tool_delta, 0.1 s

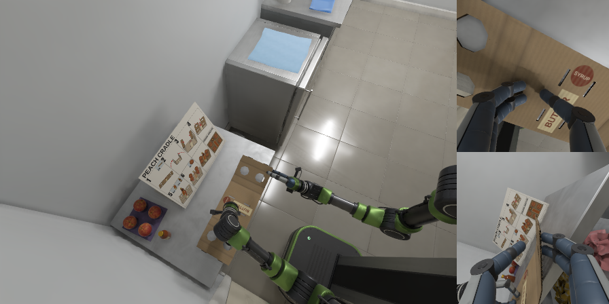R 163 979 357, -89 0 46, 22 88 41, 23, tips 0 -20 146, 12 20 147, -12 19 147. L -29 1017 157, 0 100 1, 14 -1 99, 20, tips 0 19 145, 12 -19 146, -12 -16 146. Base. Camera 1036, -4 90 44, 100 4 0

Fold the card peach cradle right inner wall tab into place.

R505484500500500500499t500500500i500499499m500500500 L500499507501500500503t500502501i500501500m500497501 B500500500
